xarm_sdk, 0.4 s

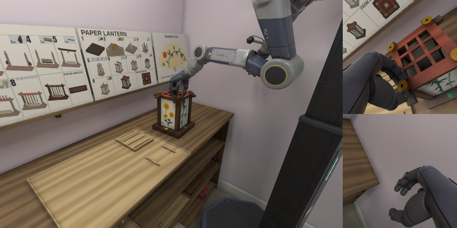R 303 -199 327, 0 0 -100, 83 -56 0, 34, tips 15 23 125, 24 71 126, 6 71 125, -10 40 67, -21 39 60. L 407 222 231, 0 0 -100, -90 -44 0, 17, tips 15 -31 124, 24 -63 125, 6 -63 125, -10 -41 64, -21 -39 58. Base. Camera -256 693 498, 76 -49 -41, -53 -85 3
right.set_servo_cartesian([303.1, -198.7, 327.5, 179.9, 0.1, 56.0])
right.set_gripper_position(298)
right.move_thumb(14.9, 22.6, 124.6)
right.move_index(23.8, 71.3, 125.5)
right.move_middle(6.3, 71.2, 125.1)
right.move_ring(-9.8, 40.2, 66.6)
right.move_little(-21.2, 39.2, 59.9)
left.set_servo_cartesian([407.3, 222.1, 231.0, 179.8, 0.2, -63.7])
left.set_gripper_position(152)
left.move_thumb(15.0, -30.6, 124.0)
left.move_index(23.7, -63.1, 125.2)
left.move_middle(6.3, -62.6, 125.2)
left.move_ring(-9.9, -40.5, 64.5)
left.move_little(-21.4, -39.4, 58.1)
base.move(0.0, 0.0, 0.0)

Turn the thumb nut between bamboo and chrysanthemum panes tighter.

right.set_servo_cartesian([302.8, -198.9, 327.5, 179.8, 0.1, 56.0])
right.set_gripper_position(299)
right.move_thumb(15.0, 22.8, 124.6)
right.move_index(23.7, 70.9, 125.5)
right.move_middle(6.3, 70.7, 125.0)
right.move_ring(-9.9, 41.1, 66.1)
right.move_little(-21.3, 39.1, 59.7)
left.set_servo_cartesian([407.1, 222.1, 230.2, 180.3, 0.1, -66.2])
left.set_gripper_position(10)
left.move_thumb(16.9, -53.4, 116.9)
left.move_index(21.9, -53.7, 122.0)
left.move_middle(5.9, -51.4, 121.1)
left.move_ring(-9.9, -40.5, 60.4)
left.move_little(-20.4, -40.4, 55.1)
